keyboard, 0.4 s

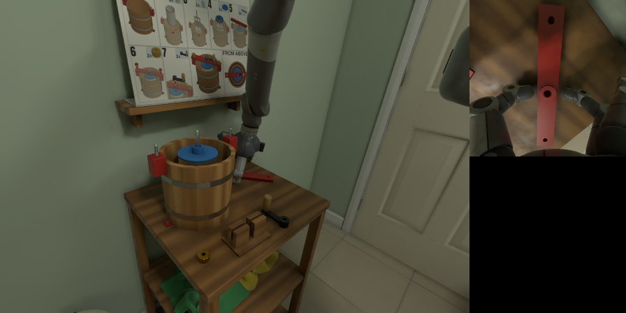R 35 433 761, -15 99 6, 14 -4 99, 46, tips 0 -36 158, 30 125 157, 0 33 160, -30 125 156. Base. Camera 438, 2 42 91, 100 -5 0

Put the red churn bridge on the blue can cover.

> f1 x30 thumb 0 13 -1 middle 0 -14 0
